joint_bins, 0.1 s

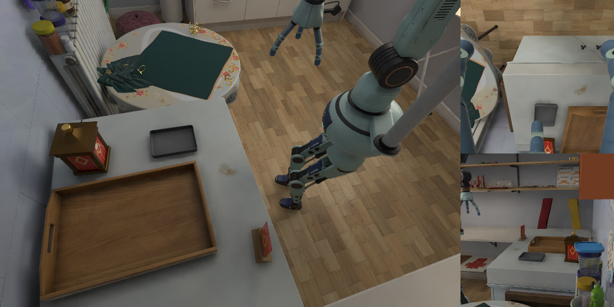R joints -16 -8 113 -1 70 -74, 331 91 324, 0 0 -100, 0 100 0, 142, tips 0 -82 147, 71 41 147, -71 41 147. Torso joints 313. Base. Camera 409 820 775, 6 -53 -85, -97 -24 7

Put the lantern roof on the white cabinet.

128 128 128 128 128 128 255 128 128 128 128 128 128 128 128 128 128 140 131 134
